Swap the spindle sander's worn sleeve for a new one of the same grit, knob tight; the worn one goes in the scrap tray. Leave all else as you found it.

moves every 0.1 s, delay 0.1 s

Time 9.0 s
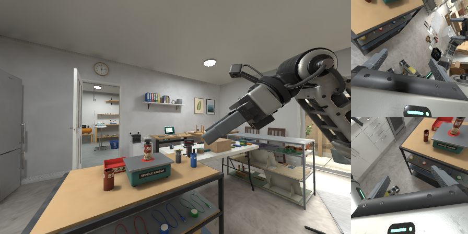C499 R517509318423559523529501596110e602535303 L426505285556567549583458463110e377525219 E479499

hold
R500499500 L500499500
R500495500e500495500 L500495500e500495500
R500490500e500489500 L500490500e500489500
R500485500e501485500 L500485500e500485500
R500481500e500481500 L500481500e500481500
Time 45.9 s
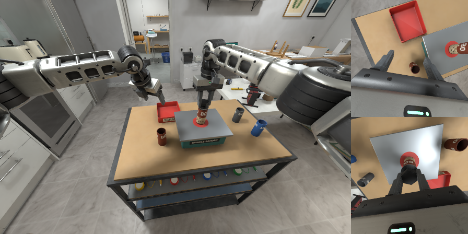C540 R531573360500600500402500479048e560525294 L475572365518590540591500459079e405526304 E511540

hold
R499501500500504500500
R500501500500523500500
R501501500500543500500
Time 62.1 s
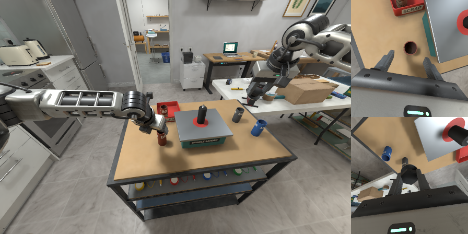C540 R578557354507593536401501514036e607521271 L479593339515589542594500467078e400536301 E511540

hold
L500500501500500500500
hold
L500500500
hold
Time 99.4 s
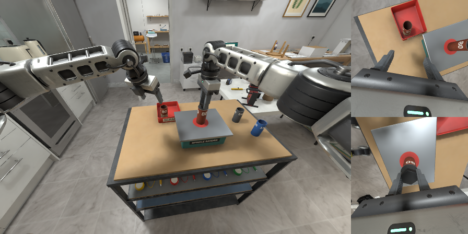C540 R531575360500600500502500600035e560525294 L473568361517590540592500460078e402527303 E511540

R500500500500555500500
R500500500500555500500
R500500500500555500500
R500500500500555500500
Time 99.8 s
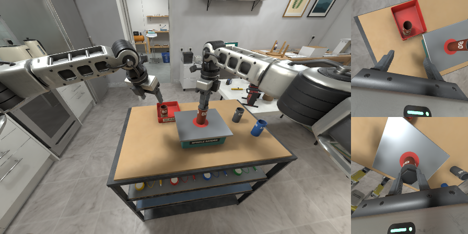C540 R531575360500600500576500565035e560525294 L473568361517590540592500460078e402527303 E511540

R500500500500555500500
R500500500500555500500
R500500501500555500500
R500500501500555500500
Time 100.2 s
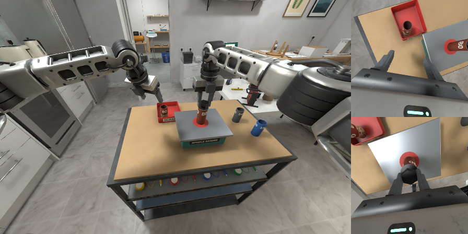C540 R531575360500600500599500488035e560525294 L473568361517590540592500460078e402527303 E511540

R500500501500555500500
R501500500500555500500
R501500500500555500500
R501500500500555500500
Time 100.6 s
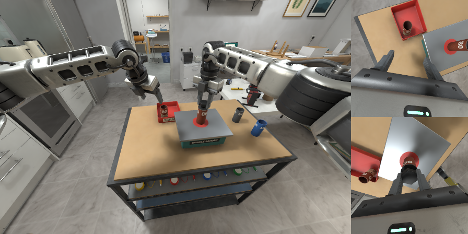C540 R531575360500600500557500418035e560525294 L473568361517590539592500460078e402527303 E511540

R501500500500555500500
R501500500500555500500
R501500500500555500500
R501500500500552500500
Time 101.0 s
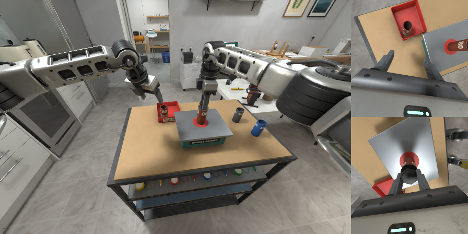C540 R531575360500600500478500402035e560525294 L473568361517590539592500460078e403527303 E511540

R501500500500533500500
hold
hold
hold
R501500500500508500500
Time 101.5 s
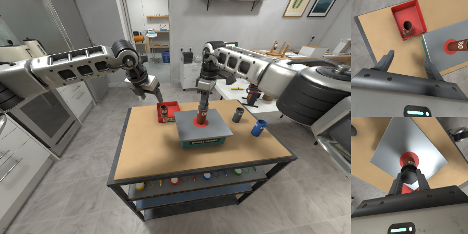C540 R531575360500600500452500412035e560525294 L473568361517590539592500460078e403527303 E511540

R501500500500514500500
R500500500500513500500
hold
hold
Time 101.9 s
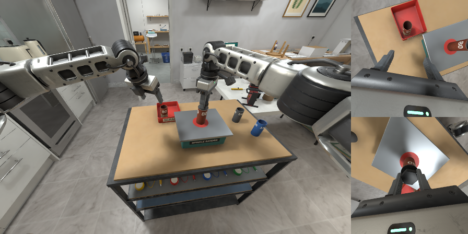C540 R531575360500600500443500418037e560525294 L473568361517590540592500460078e402527303 E511540

R500500501500504500523
hold
hold
R499500499500501500500
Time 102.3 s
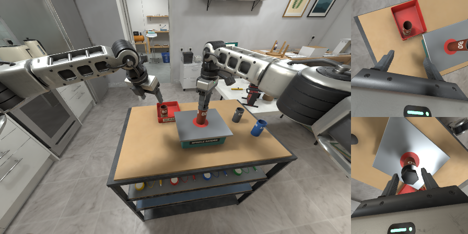C540 R531575360500600500441500419060e560525294 L473568361517590539592500460078e402527303 E511540

R499498499
R500488500
R501476500500500500503
R504468495503498500500
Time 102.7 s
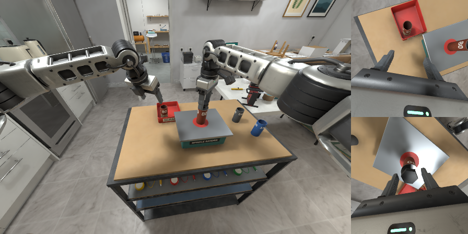C540 R531572360500600500440500420060e559522294 L473568361517590539592500460078e402527303 E511540

R510466489506497500507e535487494
R516474484508495501500e548492489
R519485481510494501500
R521490477512493501507
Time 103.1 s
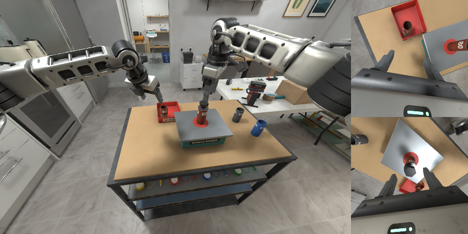C540 R536559355499599510445508417069e579518289 L473568361517590539592500460078e402527303 E511540

R523489474514491501500
R522489474513491501503
R517491478510493501500
R511495485507495500500
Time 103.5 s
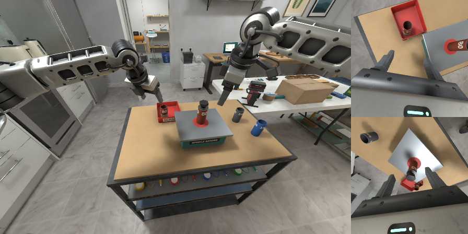C540 R546554344496595530455525414079e600518277 L473568361517590539592500460078e402527303 E511540

R505498493
hold
hold
hold
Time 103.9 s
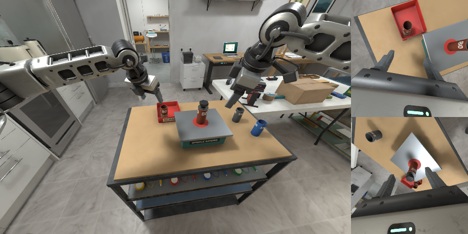C540 R548553341495594534458529414079e602518275 L473568362517590539592500460078e402527303 E511540

hold
hold
hold
hold
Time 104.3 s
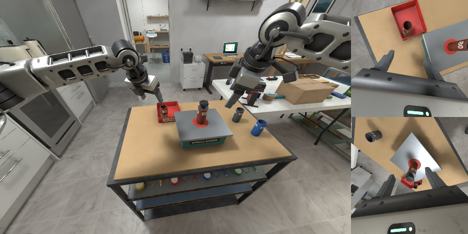C540 R548553341495594534458529414079e602518275 L473568361517590540592500460078e402527303 E511540

hold
hold
hold
hold
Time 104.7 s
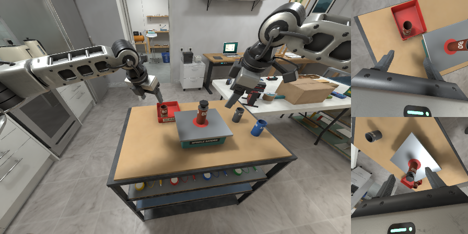C540 R548553341495594534458528414079e602518275 L473568361517590540592500460078e402527303 E511540

done
